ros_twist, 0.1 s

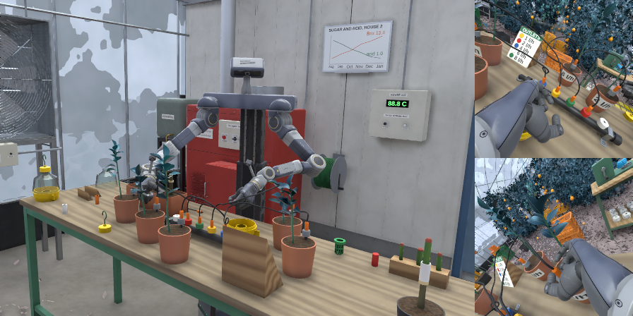R 753 -137 177, 32 89 -32, 94 -34 -1, 14, tips 17 26 107, 17 68 108, 6 43 74, -10 41 64, -22 39 58. L 579 112 132, 36 -76 -55, -90 -43 0, 13, tips 17 -27 107, 17 -67 108, 6 -43 74, -10 -40 66, -21 -39 59. Base. Camera 2100 675 624, -93 -32 -18, -33 94 3

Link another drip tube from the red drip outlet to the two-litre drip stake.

right_twist: {linear: {x: -0.027, y: -0.066, z: 0.032}, angular: {x: 0.00, y: 0.00, z: 0.00}}
right_gripper: {position: 0.013}
right_thumb: {thumb_x: 0.000, thumb_y: 0.000, thumb_z: 0.000}
right_index: {index_x: 0.000, index_y: 0.000, index_z: 0.000}
right_middle: {middle_x: 0.000, middle_y: 0.000, middle_z: 0.000}
right_ring: {ring_x: 0.000, ring_y: 0.001, ring_z: 0.013}
right_little: {little_x: 0.000, little_y: 0.000, little_z: 0.000}
left_twist: {linear: {x: 0.000, y: 0.000, z: 0.000}, angular: {x: 0.00, y: 0.00, z: 0.00}}
left_gripper: {position: 0.013}
left_thumb: {thumb_x: 0.000, thumb_y: 0.000, thumb_z: 0.000}
left_index: {index_x: 0.000, index_y: 0.000, index_z: 0.000}
left_middle: {middle_x: 0.000, middle_y: 0.000, middle_z: 0.000}
left_ring: {ring_x: 0.000, ring_y: 0.000, ring_z: 0.000}
left_little: {little_x: 0.000, little_y: 0.000, little_z: 0.000}
cmd_vel: {linear: {x: 0.000, y: 0.000}, angular: {z: 0.00}}
